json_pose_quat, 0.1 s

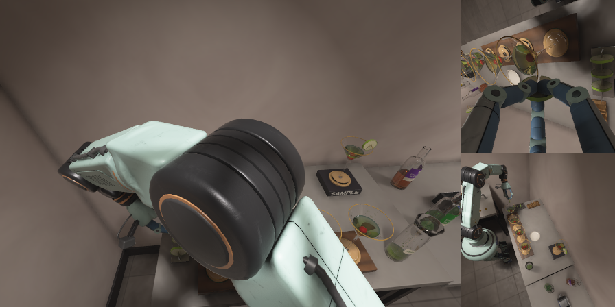R 341 308 259, -6 -56 -82, 68 58 -45, 4, tips 0 -9 146, 7 3 146, -12 7 147. Base. Camera 53 204 751, 75 -6 -66, -8 -100 0
{"arm": {"position": [0.341, 0.308, 0.259], "rotation": [0.082, 0.361, 0.884, -0.285], "gripper": 0.004, "thumb": [0.000, -0.009, 0.146], "index": [0.007, 0.003, 0.146], "middle": [-0.012, 0.007, 0.147]}, "base": [0.000, 0.000, 0.000]}

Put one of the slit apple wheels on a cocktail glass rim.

{"arm": {"position": [0.341, 0.304, 0.252], "rotation": [0.077, 0.361, 0.879, -0.303], "gripper": 0.000, "thumb": [0.000, -0.005, 0.143], "index": [-0.001, 0.002, 0.143], "middle": [-0.002, 0.001, 0.141]}}
